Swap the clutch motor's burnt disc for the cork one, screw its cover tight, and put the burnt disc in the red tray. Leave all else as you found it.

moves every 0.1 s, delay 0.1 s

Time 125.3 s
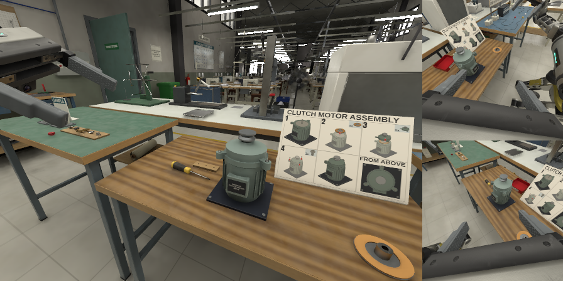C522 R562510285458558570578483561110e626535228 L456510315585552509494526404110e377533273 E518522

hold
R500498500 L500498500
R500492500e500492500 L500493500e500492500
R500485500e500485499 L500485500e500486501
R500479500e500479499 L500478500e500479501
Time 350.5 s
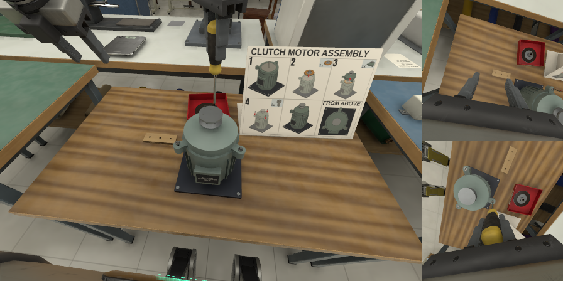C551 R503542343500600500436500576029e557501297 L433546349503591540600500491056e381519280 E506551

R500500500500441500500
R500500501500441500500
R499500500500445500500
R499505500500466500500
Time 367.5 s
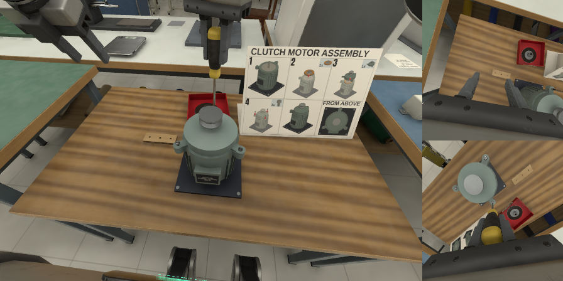C551 R503544343500600500429500570029e557503298 L433546349503591540600500491056e381519280 E506551

R501503500500560500500
R500503500500560500500
R500503500500560500500
R500503499500560499500
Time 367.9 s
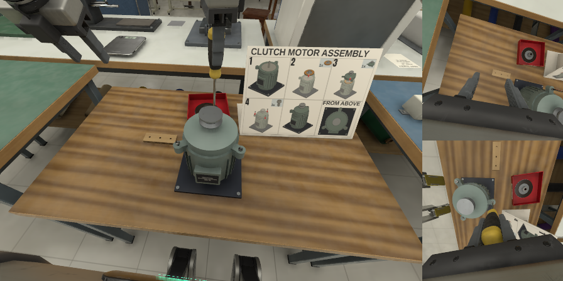C551 R503544343499600500508500600029e558501297 L433546349503591540600500491056e381519280 E506551

R499503500500560499500e498492496
R499503500500559499500
R499503500500559500500
R500503500500560500500
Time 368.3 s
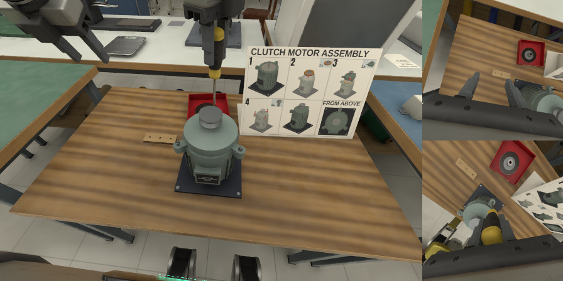C551 R503544343500600500581500558029e557497295 L433546349503591541600500491056e381519280 E506551

R500503500500560500500
R499503500500560500500
R499503500500560500500
R499503501499560500500e494491495
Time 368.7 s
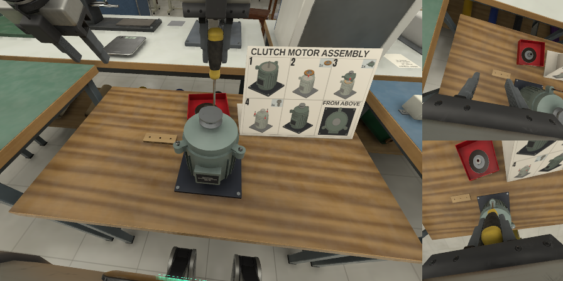C551 R503544343500600500597500474029e556495294 L433546349503591540600500491056e381519280 E506551

R499503501499559500500
R499503501500559499500
R499503500500560499500
R500502501500556500500
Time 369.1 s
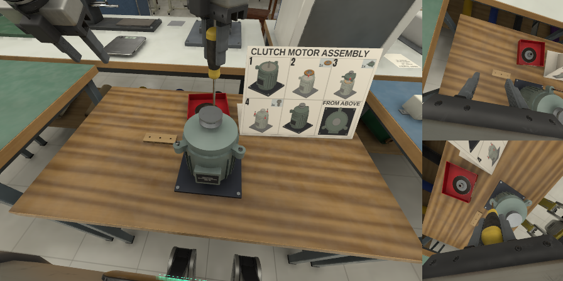C551 R502544343500600500543500410029e554491292 L433546349503591540600500491056e381519280 E506551

R500498501500535500500
R500493500500510500500
R500493500500479500500
R500496499500454500500
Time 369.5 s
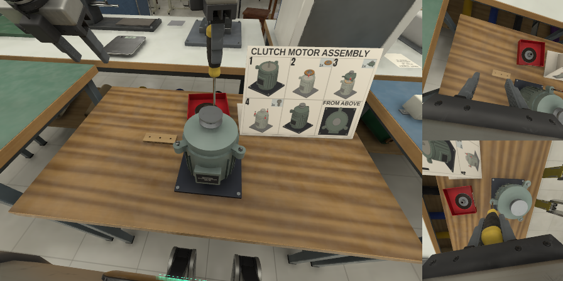C551 R502543343500600500519500402029e553490291 L433546349503591540600500491056e381519280 E506551

R500500500500444500500
R500500500500442500500
R500500499500441500500
R501500499500441500500
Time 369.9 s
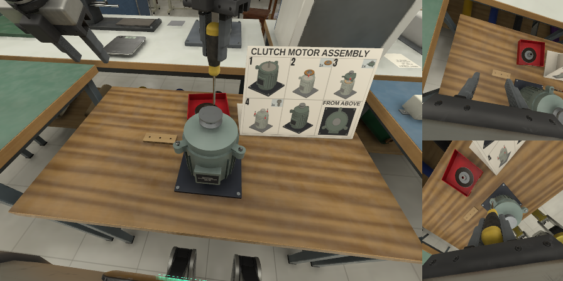C551 R502542343500600500585500448029e554493293 L433546349503591540600500491056e381519280 E506551

R501500500500442500500
R500500500500442500500e503504501
R500500500500441501500
R500500500500441501500
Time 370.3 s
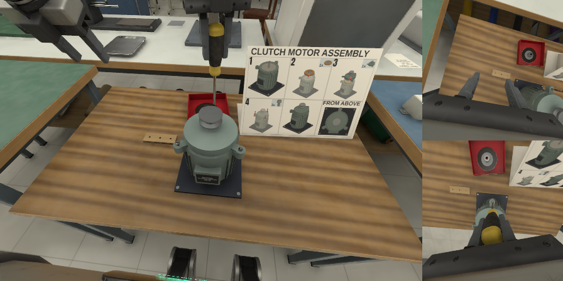C551 R503542343500600500595500531029e556495294 L433546349503591540600500491056e381519280 E506551

R501500500500441500500
R501500500500441500500
R500500500500442500500
R500500501500442500500
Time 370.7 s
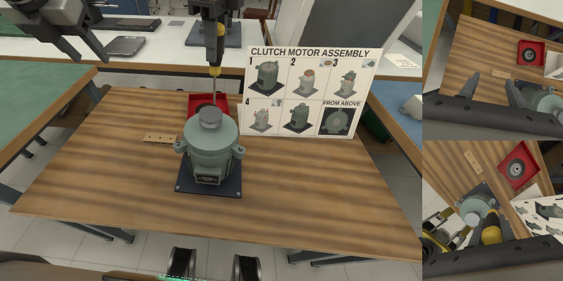C551 R503542343500600500527500596029e557499296 L433546349503591540600500491056e381519280 E506551

R500499501500441500500
R500500500500441500500
R500500500500441500500
R500500501500441500500
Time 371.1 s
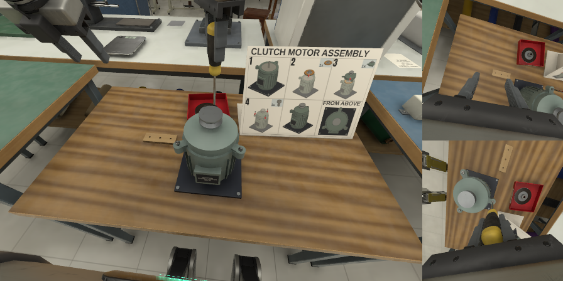C551 R503542343500600500452500588029e557501297 L433546349503591540600500491056e381519280 E506551

R500500501500442500500
R500500500500442500500e500501501
R500500500500441500500
R499500500500445500500
